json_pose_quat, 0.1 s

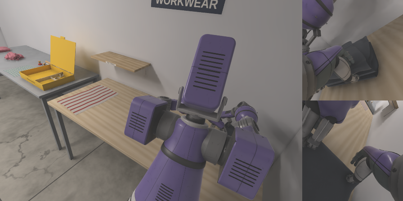R 696 -126 885, 25 -17 -95, 13 98 -14, 42, tips 15 18 125, 21 75 126, 4 75 125, -13 76 121. L 537 -102 884, 1 -17 -99, -9 98 -17, 43, tips 15 -18 124, 21 -76 125, 4 -76 125, -12 -75 122. Base. Camera -417 -70 1639, 75 40 -53, 51 -86 7
{"right": {"position": [0.696, -0.126, 0.885], "rotation": [0.129, 0.054, 0.987, -0.079], "gripper": 0.042, "thumb": [0.015, 0.018, 0.125], "index": [0.021, 0.075, 0.126], "middle": [0.004, 0.075, 0.125], "ring": [-0.013, 0.076, 0.121]}, "left": {"position": [0.537, -0.102, 0.884], "rotation": [0.001, -0.044, 0.995, -0.085], "gripper": 0.043, "thumb": [0.015, -0.018, 0.124], "index": [0.021, -0.076, 0.125], "middle": [0.004, -0.076, 0.125], "ring": [-0.012, -0.075, 0.122]}, "base": [0.000, 0.000, 0.000]}

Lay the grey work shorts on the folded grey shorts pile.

{"right": {"position": [0.696, -0.119, 0.885], "rotation": [0.140, 0.055, 0.985, -0.081], "thumb": [0.015, 0.018, 0.124], "middle": [0.004, 0.076, 0.125], "ring": [-0.013, 0.075, 0.122]}, "left": {"position": [0.538, -0.095, 0.884], "gripper": 0.042, "middle": [0.004, -0.077, 0.125], "ring": [-0.013, -0.075, 0.122]}}
